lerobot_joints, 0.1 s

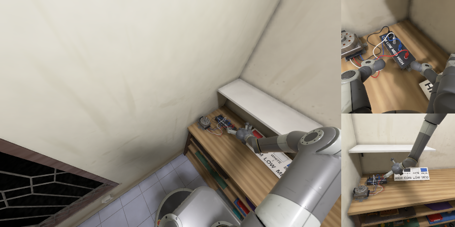R joints -5 58 8 101 -45 -39 117, 716 271 126, 50 61 -61, 77 -64 0, 60, tips 0 -43 166, 30 122 159, 0 40 169, -30 122 159. Torso joints 891. Base. Camera -13 216 954, 38 49 -78, 79 -61 0
{"j1.pos": -4.9, "j2.pos": 58.4, "j3.pos": 7.7, "j4.pos": 101.0, "j5.pos": -45.1, "j6.pos": -39.0, "j7.pos": 116.7, "grip.pos": 39, "thumb_x.pos": 0.0, "thumb_y.pos": -42.8, "thumb_z.pos": 166.0, "index_x.pos": 30.3, "index_y.pos": 122.0, "index_z.pos": 159.5, "middle_x.pos": 0.0, "middle_y.pos": 40.5, "middle_z.pos": 168.8, "ring_x.pos": -30.3, "ring_y.pos": 122.3, "ring_z.pos": 159.2, "t1.pos": 891.2, "forward.pos": 0.0, "left.pos": 0.0, "turn_left.pos": 0.0}

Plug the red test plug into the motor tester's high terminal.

{"j1.pos": -5.8, "j2.pos": 52.2, "j3.pos": 6.2, "j4.pos": 109.6, "j5.pos": -36.0, "j6.pos": -39.1, "j7.pos": 112.6, "grip.pos": 39, "thumb_x.pos": 0.0, "thumb_y.pos": -41.7, "thumb_z.pos": 166.4, "index_x.pos": 30.3, "index_y.pos": 125.6, "index_z.pos": 156.0, "middle_x.pos": 0.0, "middle_y.pos": 40.4, "middle_z.pos": 169.0, "ring_x.pos": -30.3, "ring_y.pos": 125.8, "ring_z.pos": 155.7, "t1.pos": 891.7, "forward.pos": 0.1, "left.pos": 0.0, "turn_left.pos": 0.0}
